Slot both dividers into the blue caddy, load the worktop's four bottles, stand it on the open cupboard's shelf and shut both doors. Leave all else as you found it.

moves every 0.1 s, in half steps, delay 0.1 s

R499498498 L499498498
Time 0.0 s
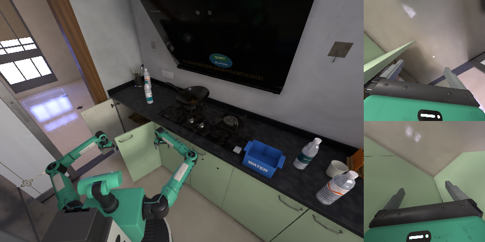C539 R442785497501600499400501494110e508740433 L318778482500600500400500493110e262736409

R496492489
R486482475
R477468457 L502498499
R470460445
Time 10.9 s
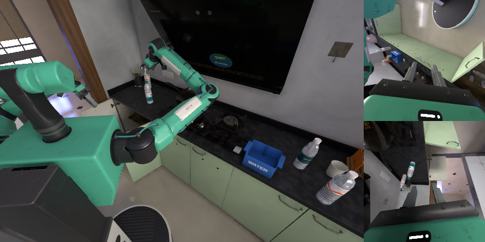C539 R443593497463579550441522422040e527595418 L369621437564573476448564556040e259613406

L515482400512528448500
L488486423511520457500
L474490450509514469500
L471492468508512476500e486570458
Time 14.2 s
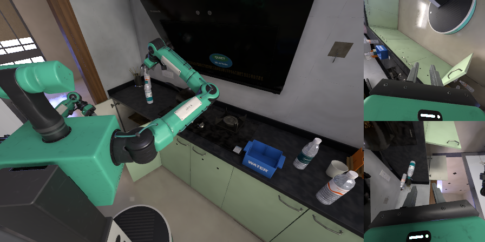C539 R443593496463578550441522423040e527595418 L353667455556579477427561531030e271659398

L493586576494466534500
L491586576496466534500
L491584576496464534500
L491584576498462535500
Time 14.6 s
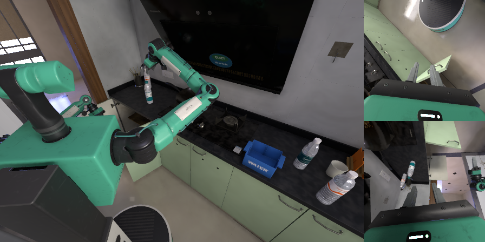C539 R443593496463578550441522423040e527595418 L350685471540590483410542508030e278658405

L491584576500462534500
L491582576501462532500
L491582576503462531500e563504536
L493582578505460530500e569506535
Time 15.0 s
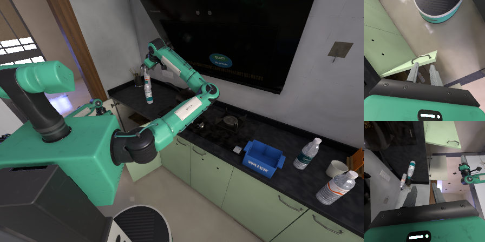C539 R443593496463578550441522423040e527595418 L348703488521597491403519483030e288658413

L493584576507460529500e574504536
L492586569508464527500
L496590557509468524500
L504600528508478514500
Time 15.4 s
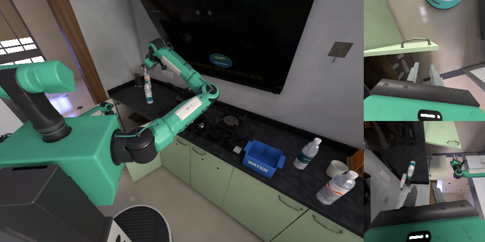C539 R443593496463578550441522423040e527595418 L346719501505600497408504461030e299658418

L513600499505490507500
L520586475
L530562461
L534532450
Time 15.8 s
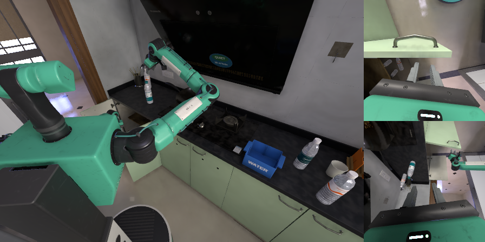C539 R443593496463578550441522423040e527595418 L350738500500600499411500454030e309663419

L539510444502500499500e492532473
L540502444
L539502446
L536500454
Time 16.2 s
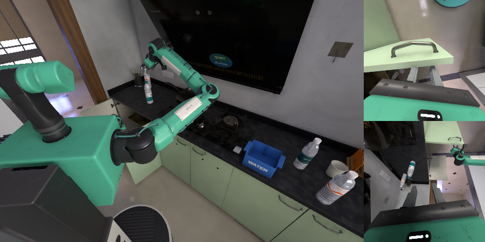C539 R443593496463578550441522423040e527595418 L359740488500600500411500454030e306670412

L533500457
L531500463
L531500464
L526500468
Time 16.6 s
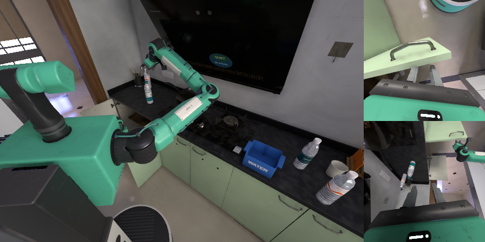C539 R443593496463578550441522423040e527595418 L366741481500600500411500454030e306673410

L520500475
L509500486
hold
hold
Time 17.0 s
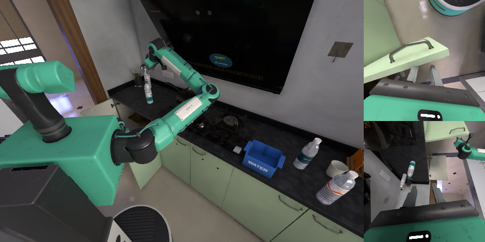C539 R444593496463578550441522423040e527595418 L369741478500600500411500454030e306673409

R508496476495504504500 L488474502
R518492452493508509500 L479446508e483484506
R532488428488514513500 L472414511504506499500e469476508
R538486415487516516500 L471400503507514495500e455472505
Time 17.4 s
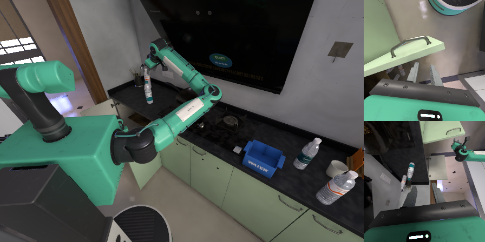C539 R446592490462578549437516424040e530596415 L366734479500600500411500455030e304672410

R542484409485516517500 L474394489517532489500e429472489
R542486409483516517500 L487396473528550485500e418476476
R543484411483516517500 L510398466531554486500e432476479
R542484413484514515500 L531398469530548488500e458476492
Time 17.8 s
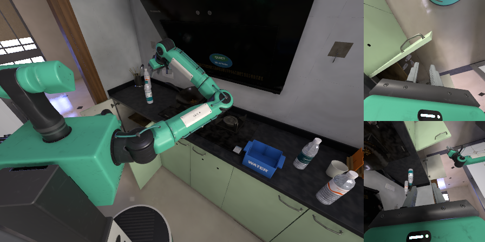C539 R456590472458578546427500432040e540597403 L363712476510599514403513480030e290667407

R538486427485512512500 L548398475526540490500e483476506
R532492443489510511500 L555400477523534493500e498476518
R516494468 L561402481522530496500e513476527
R503496486496502501500 L559406481520528497500e520476531
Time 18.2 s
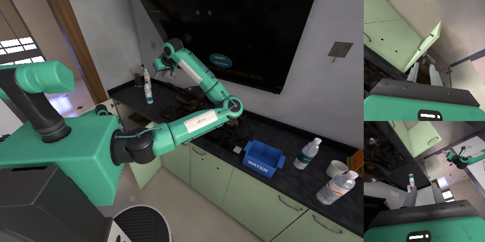C539 R463587459455578543422488439040e547598390 L373691471521594528402519511030e284662407

L553420486516522498500
L541440489512516498500
L524466491507510497500
L507486495
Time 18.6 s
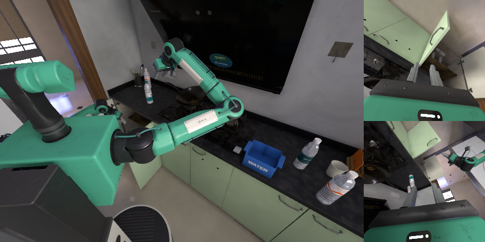C539 R463587458455579542421488440040e548598389 L384676469527590534405518527030e288657413

L497496497500500500500
hold
hold
L499500498
hold
